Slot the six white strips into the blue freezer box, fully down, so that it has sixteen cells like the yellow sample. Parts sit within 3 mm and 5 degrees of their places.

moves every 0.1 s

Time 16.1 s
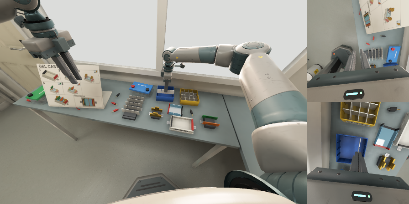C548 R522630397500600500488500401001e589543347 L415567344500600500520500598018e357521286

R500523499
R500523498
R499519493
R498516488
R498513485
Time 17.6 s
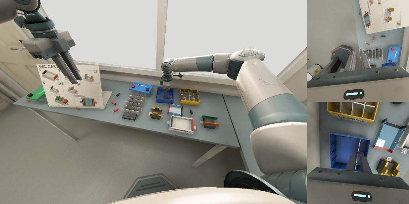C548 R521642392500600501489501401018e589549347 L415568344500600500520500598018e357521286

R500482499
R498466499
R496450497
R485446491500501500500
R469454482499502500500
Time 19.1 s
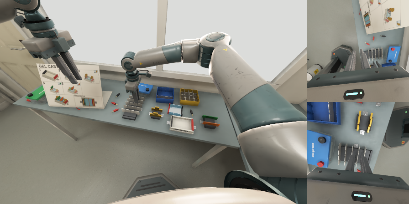C548 R470623364500600500481500402018e554537351 L415568344500600500520500598018e357521286

R454516473
R469520482
R484518490500501501500
R494512495
hold
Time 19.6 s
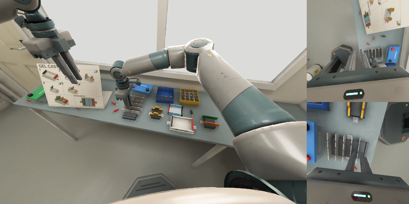C548 R460630358500600500480500402018e542542350 L415568344500600500520500598018e357521286

hold
R501499499500500500500
R501499499
R501500499
R501506499
R502513499
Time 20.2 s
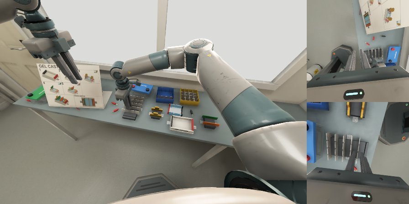C548 R459631358500600500480500402018e542542350 L415568344500600500520500598018e357521286

R502519499
R502522499
R501521499
R501518499
R501512499
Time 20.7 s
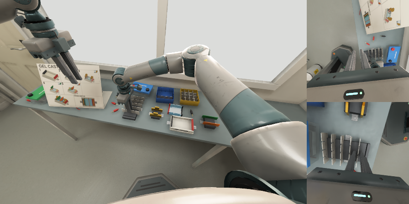C548 R460639358500600500480500402018e541547350 L415568344500600500520500598018e357521286

hold
hold
hold
R501499498500500500482
hold
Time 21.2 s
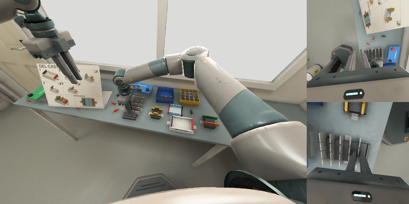C548 R460641358500600500480500402001e541549350 L415568344500600500520500598018e357521286

hold
hold
R501492499
R501481499
R501466500
R503451500
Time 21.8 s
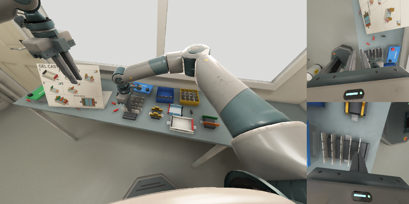C548 R460636358500600500480500402001e542546350 L415568344500600500520500598018e357521286

R510444505500499500500
R523444514
R537456523e533474500
R549472531500498500500
R555486535
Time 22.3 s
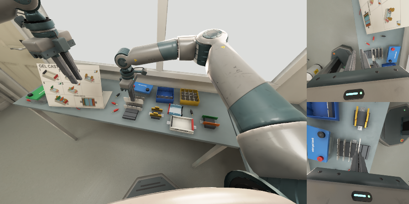C548 R469617365500600500481500402001e552534350 L415567344500600500520500598018e357521286

R559495538500498500500
R559498538500498500500
R560500538
R560501538500498500500
R560501538
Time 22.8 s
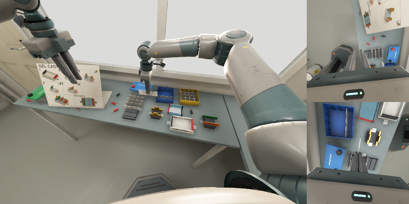C548 R492616381500600500484500401001e571535350 L415567344500600500520500598018e357521286

R560502539500498500500
R560502539500498499500
R558507537500498499500e526508495
R553514534e521512496
R541521526501499500500e515515498
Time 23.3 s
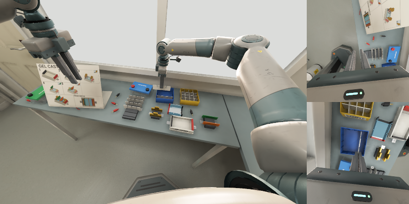C548 R515619396500600499487499401001e585538348 L415567344500600500520500598018e357521286

R526524515e507515500
R512521506
R504513501
hold
hold
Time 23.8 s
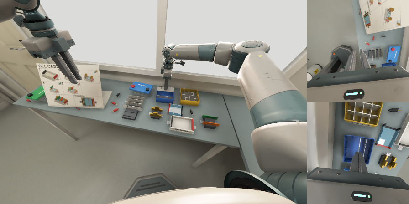C548 R522626401500600500487500401001e587542347 L415567344500600500520500598018e357521286

hold
R501507499
R501515500500499500500
R501521500
R500524499
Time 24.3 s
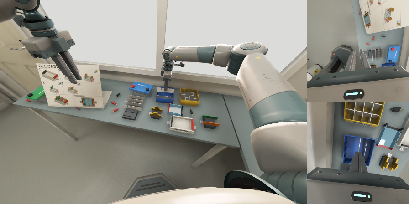C548 R522630401500600500488500401001e587544348 L415567344500600500520500598018e357521286

R500524498
R500524498
R501523499
R501521499
R501514499
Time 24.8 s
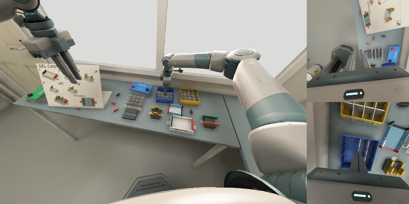C548 R522640401500600500488500401001e586550348 L415567344500600500520500598018e357521286

hold
hold
hold
hold
R501501499500500500517
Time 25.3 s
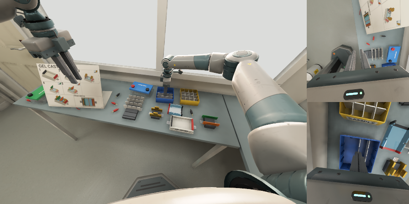C548 R522641401500600500488500401001e586551348 L415567344500600500520500598018e357521286

hold
hold
hold
R500496499
R500487499
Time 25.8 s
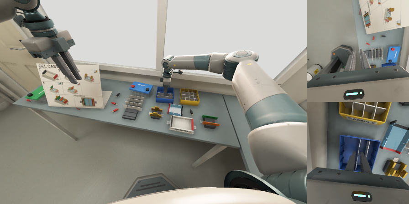C548 R522641401500600500488500401018e586551348 L415567344500600500520500598018e357521286

R500474499
R498458498
R493447494
R477450486500501500500
R462460478
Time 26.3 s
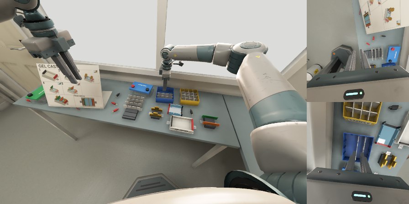C548 R518625399500600501487501401018e586543348 L415567344500600500520500598018e357521286

R448477470500502500500e469484506
R442489467
R439497465500503500500
R438501464
R438502464499503500500
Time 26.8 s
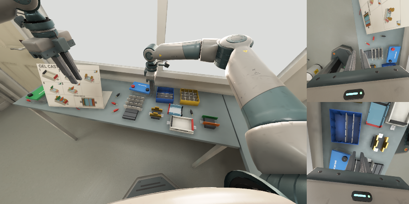C548 R494621385500600501484501401018e573538350 L415568344500600500520500598018e357521286

R438503464
R438503464500502500500
R439504465500502501500
R442508466500502501500e449506499
R448513470500502501500e453507497
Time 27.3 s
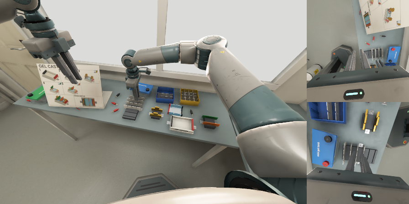C548 R469624371501600500481500402018e553539351 L415568344500600500520500598018e357521286

R462519477
R476520486
R490515493
R497508497
hold
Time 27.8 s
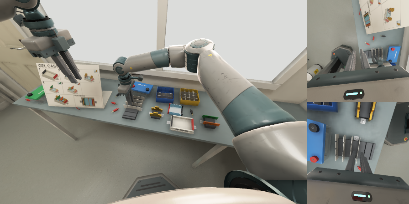C548 R461630367500600500481500402018e543542350 L415567344500600500520500598018e357520286

hold
hold
R501506499500501500500
R502513499
R502520499
R501522499
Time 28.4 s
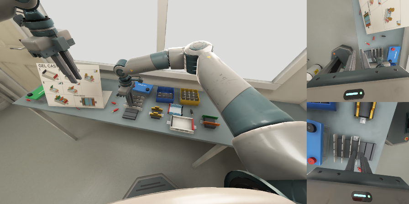C548 R461633367500600500480500402018e542544350 L415567344500600500520500598018e357521286

R501521499
R501518499
R501512499
hold
hold
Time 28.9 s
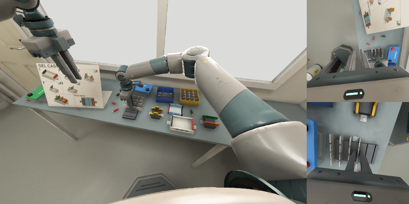C548 R461640367500600500480500402018e542549350 L415567344500600500520500598018e357521286

hold
R501499499500500500482
hold
hold
hold
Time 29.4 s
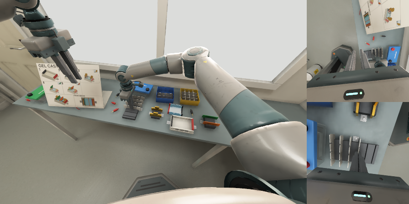C548 R461640367500600500480500402001e542549350 L415567344500600500520500598018e357521286

R501493499
R501482499
R502466499 L505503501
R503450500 L511510505
R510443505 L520521511
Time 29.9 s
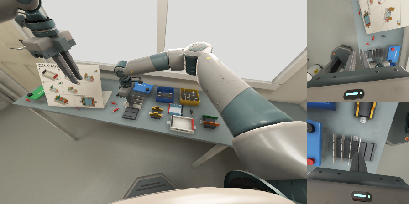C548 R461632367500600500480500402001e543544350 L416568345500600500520500598018e358521287

R522445513500499500500 L529531517
R536457522 L536539521
R548472530500498500500 L541544524
R555485535500498500500 L543546525
R558494537500498500500 L543547525
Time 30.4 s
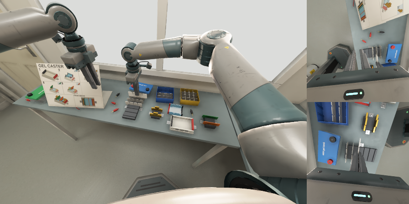C548 R475616376500600500481500402001e556535351 L429583353499600499520501598018e366527299

R559498538500498500500e540503500 L542547524e530521533
R559500538500498500500e537504499 L542547524
R560501538500497500500e536506498 L542546525
R560502538e533506497 L542547525
R560502538500498500500 L542547525
